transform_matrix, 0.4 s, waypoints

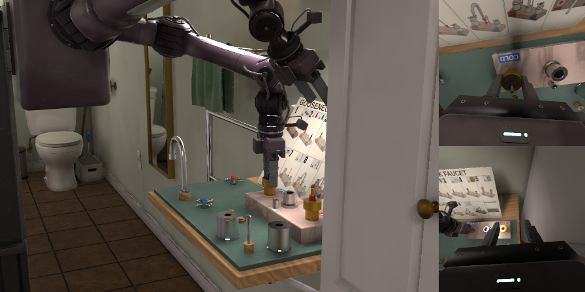R 533 -257 348, 63 4 -77, 5 -100 0, 53. L 569 7 92, 0 0 -100, -23 -97 0, 41. Base. Camera -127 -1214 522, 40 89 -23, 91 -41 -1
right matrix: 0.772 0.052 0.633 0.533 0.039 -0.999 0.035 -0.257 0.634 -0.003 -0.773 0.348; gripper: 0.053
left matrix: 0.972 -0.235 0.004 0.569 -0.235 -0.972 -0.002 0.007 0.005 0.000 -1.000 0.092; gripper: 0.041
base: 0.000 0.000 0.000

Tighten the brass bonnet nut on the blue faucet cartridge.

right matrix: 0.772 0.053 0.633 0.533 0.040 -0.999 0.035 -0.257 0.634 -0.002 -0.773 0.348
left matrix: 0.436 -0.900 0.001 0.568 -0.900 -0.436 -0.004 0.006 0.004 0.001 -1.000 0.092; gripper: 0.030
